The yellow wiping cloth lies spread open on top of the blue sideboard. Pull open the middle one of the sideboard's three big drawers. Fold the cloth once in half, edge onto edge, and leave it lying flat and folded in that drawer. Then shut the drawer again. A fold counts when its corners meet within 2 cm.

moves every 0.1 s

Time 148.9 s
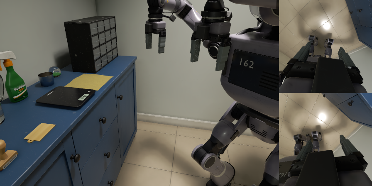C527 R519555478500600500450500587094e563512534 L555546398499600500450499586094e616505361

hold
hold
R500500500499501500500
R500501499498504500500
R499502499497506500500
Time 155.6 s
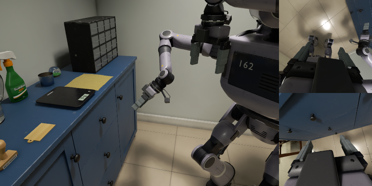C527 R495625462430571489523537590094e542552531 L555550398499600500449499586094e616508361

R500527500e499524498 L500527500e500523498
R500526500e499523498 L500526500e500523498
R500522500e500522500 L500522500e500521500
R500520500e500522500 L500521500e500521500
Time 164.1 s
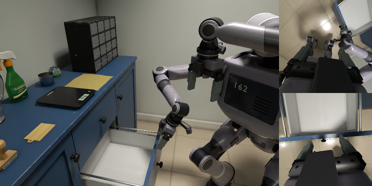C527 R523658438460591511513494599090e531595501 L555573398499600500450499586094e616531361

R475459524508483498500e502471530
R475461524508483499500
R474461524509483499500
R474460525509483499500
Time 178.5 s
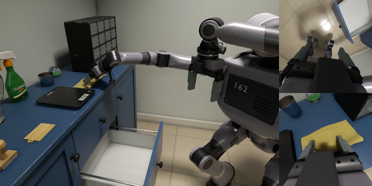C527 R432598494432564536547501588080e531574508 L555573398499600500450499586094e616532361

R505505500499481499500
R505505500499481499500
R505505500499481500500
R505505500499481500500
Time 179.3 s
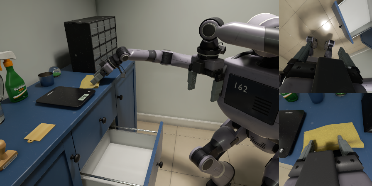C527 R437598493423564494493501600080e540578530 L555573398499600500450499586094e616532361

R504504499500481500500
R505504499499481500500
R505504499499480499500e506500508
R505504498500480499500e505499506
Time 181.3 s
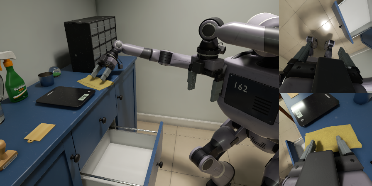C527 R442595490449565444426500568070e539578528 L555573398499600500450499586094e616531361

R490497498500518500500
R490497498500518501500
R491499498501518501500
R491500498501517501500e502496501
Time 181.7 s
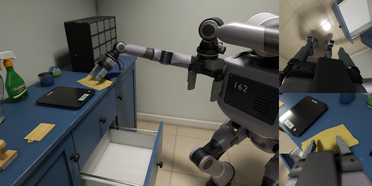C527 R438594489436565458444499583070e541578530 L555573398499600500450499586094e616531361

R493504498500512501500e500496500
R496508499500506500500
R498513500500501500500
R499514499500497500500
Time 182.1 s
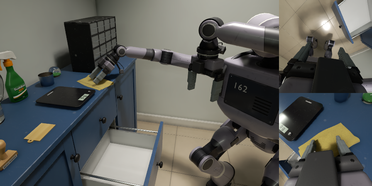C527 R436598489432564465453498588070e541577530 L555573398499600500450499586094e616532361

R501509500500493500500
R504505500500490500500
R505505500501489500500
R505504500501489499500
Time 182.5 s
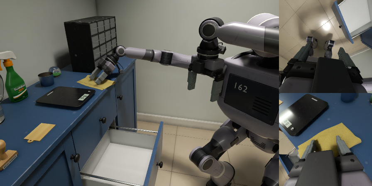C527 R438598488436563456442498581070e541579531 L555573398499600500450499586094e616532361

R505505500501488499500
R505505500501488500500
R505504501502488500500
R505505500502488499500
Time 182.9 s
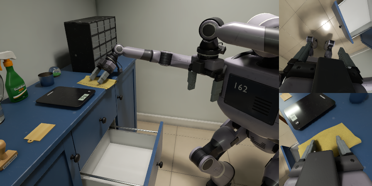C527 R440598488445563446429498571070e540579529 L555573398499600500450499586094e616532361

R505505500502488499500
R505505500501490500500
R503505500501493500500
R502505501
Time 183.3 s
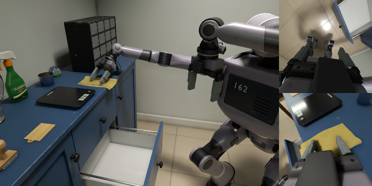C527 R441598488451563439421499562070e538579526 L555573398499600500450499586094e616532361

hold
hold
R501494500504500499500
R503485500507499500500
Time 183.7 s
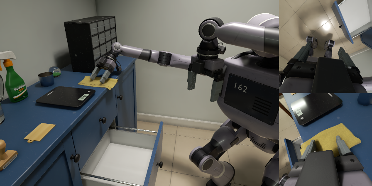C527 R441597488452565441421497562070e538578526 L555573398499600500450499586094e616532361

R506483498512498501500
R509490497516497501500
R509496497518497501500
R509498499518497501500
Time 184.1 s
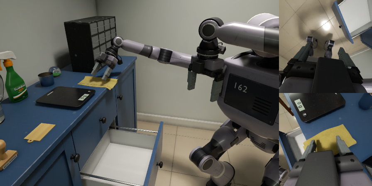C527 R445593487453576456419482556070e538574525 L555573398499600500450499586094e616532361

R510497499518497501500e502488500
R510496499519497501500
R510497499519497501500
R509497498519497501500
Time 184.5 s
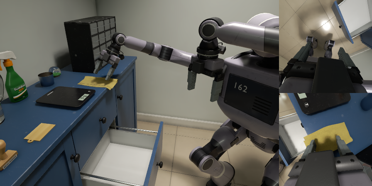C527 R449591487453585476417467545070e538570524 L555573398499600500450499586094e616532361

R509496499518497501500
R510496499518497502500
R510498499518498503500
R510498498518498504500
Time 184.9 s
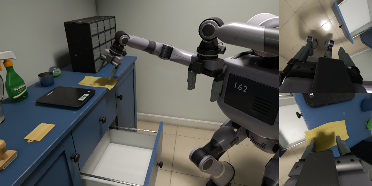C527 R453590486451587498417454532070e538567523 L555573398499600500450499586094e616532361

R511499498517498506500
R512501498516499508500
R512504499513500511500
R512506498510500514500
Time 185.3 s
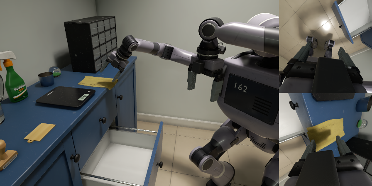C527 R458590486439578515424437518070e540568526 L555573398499600500450499586094e616532361

R512509498507500517500
R511510497505500518500
R509511498505500518500
R505511498505500518500
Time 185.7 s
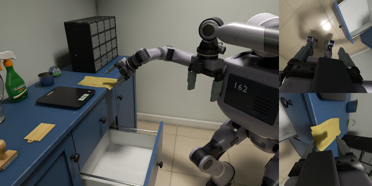C527 R462594484421557521444418512070e543573533 L555573398499600500450499586094e616532361

R502514499504500517500
R499514500504500517500
R497514501504500516500
R497511501504500514500e500503500
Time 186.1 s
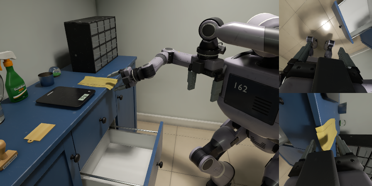C527 R462600485410536524465407507070e545577536 L555573398499600500450499586094e616532361

R499507500502500508500e500500500
Re499499498
hold
R500500500500500500460
R500500500500500500460
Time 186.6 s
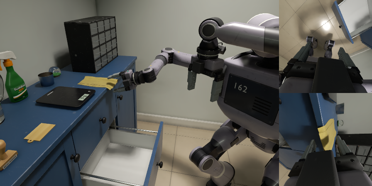C527 R462601485408531524470405506070e545577536 L555573398499600500450499586094e616532361

R500500500500500500460
hold
R499500500500500500460
R500500500500500500470
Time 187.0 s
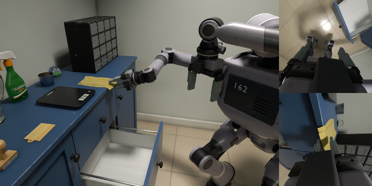C527 R462601485408531524470405506030e545577536 L555573398499600500450499586094e616532361

R500500500
hold
hold
hold
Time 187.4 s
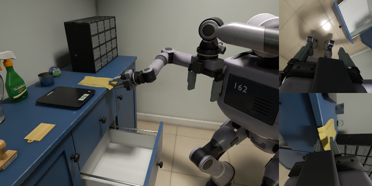C527 R462601485408531524470405506018e545577536 L555573398499600500450499586094e616532361

hold
hold
hold
hold
R504494499499500495500
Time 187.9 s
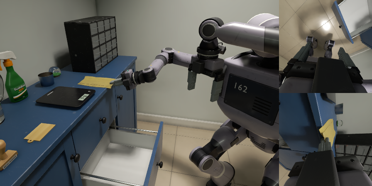C527 R462601484408530524471405506003e545577536 L555573398499600500450499586094e616532361

R507484499498500491500
R510474497497500488500
R512472497497500486500
R515472496496500484500
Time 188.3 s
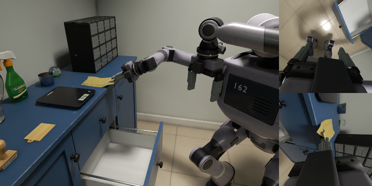C527 R466592483414546523455411509003e545573535 L555573398499600500450499586094e616532361

R518474496496500483500
R520476495495499482500
R521479494495500481500
R522483492494501481500
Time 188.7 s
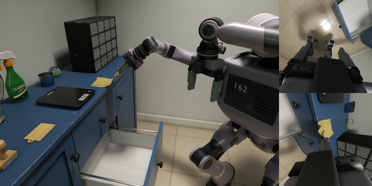C527 R474581482429568519434426515003e544567532 L555573398499600500450499586094e616532361

R522486490494503483500
R521493487492506485500
R519499483491510486500
R518506481490512489500
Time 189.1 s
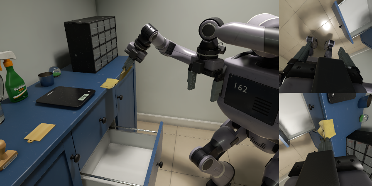C527 R483578476447584515421445529003e541562526 L555573398499600500450499586094e616532362

R516510479490514491500
R514512479490515492500e494496487
R513514477490515492500
R511516477490515493500
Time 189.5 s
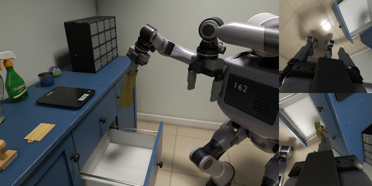C527 R489582467461591512424460552003e539561520 L555573398499600500450499586094e616531361

R507520476490515493500
R501524475491516494500
R497528474492517494500
R494531473492517495500
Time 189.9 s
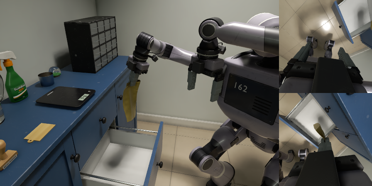C527 R490592456472596508436475573003e535564514 L555573398499600500450499586094e616531361

R492532473492517496500
R491533472492517496500
R491533472493517496500e493509478
R491533473493517496500e494508478
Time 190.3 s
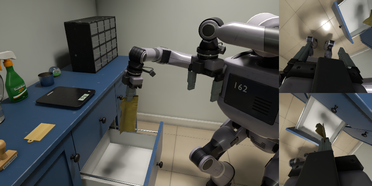C527 R486607444479598504456487589003e531568505 L555573398499600500449499586094e616532361

R490533473492517496500
R490535473491517495500
R490537473491517495500
R491539474491516495500
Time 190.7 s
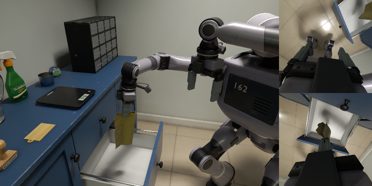C527 R483619434485599498476499597003e529575495 L555573398499600500450499586094e616532361

R490541474490515495500
R490544476488514495500
R490547477487513495500
R489549478486512495500
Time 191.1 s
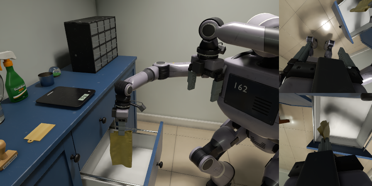C527 R478641423492598483501517599003e529586488 L555573398499600500450499586094e616532361

R489548480486512495500
R490547481486511496500e504526486
R491544483487510496500
R492534487490507497500
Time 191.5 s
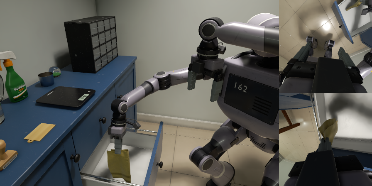C527 R474661415495594465518535592003e531597481 L555573398499600500450499586094e616532361

R494524490493505498500
R496513494496503499500
hold
hold
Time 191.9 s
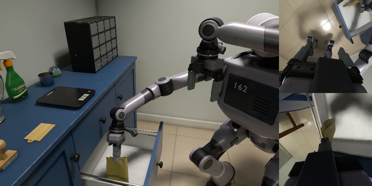C527 R473667412495591460524540588003e532602476 L555573398499600500450499586094e616532361

hold
hold
hold
hold
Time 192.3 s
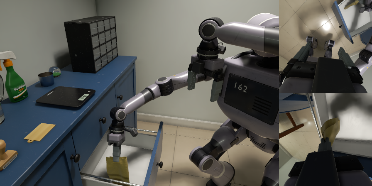C527 R473667412495591460523540588003e532601476 L555573398499600500450499586094e616532361

hold
hold
hold
hold
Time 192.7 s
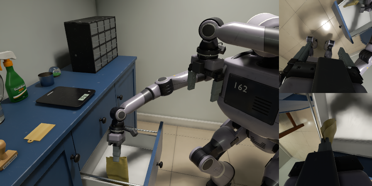C527 R472667412495591460523540588003e532601476 L555573398499600500450499586094e616532361

hold
hold
hold
hold
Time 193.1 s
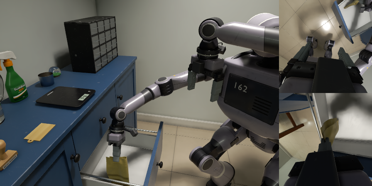C527 R472667412495591460523540588003e532601476 L555573398499600500450499586094e616532361

hold
hold
hold
hold
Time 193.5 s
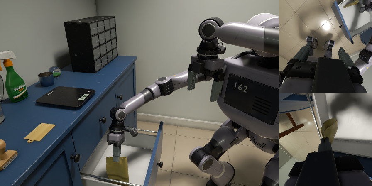C527 R472667412495591460523540588003e532601476 L555573398499600500450499586094e616532361

hold
hold
hold
hold
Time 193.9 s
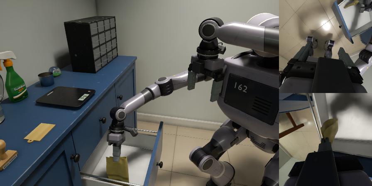C527 R472667412495591460523540588003e532601476 L555573398499600500450499586094e616532361

hold
hold
hold
hold
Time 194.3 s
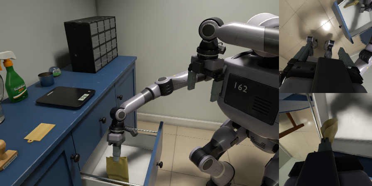C527 R472667412495591460523540588003e532601476 L555573398499600500450499586094e616532361

hold
hold
hold
hold
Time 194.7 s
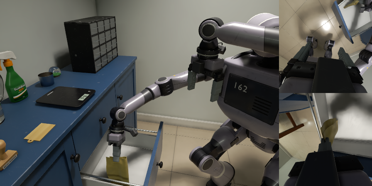C527 R472667412495591460523540588003e532601476 L555573398499600500450499586094e616532361

hold
hold
hold
hold
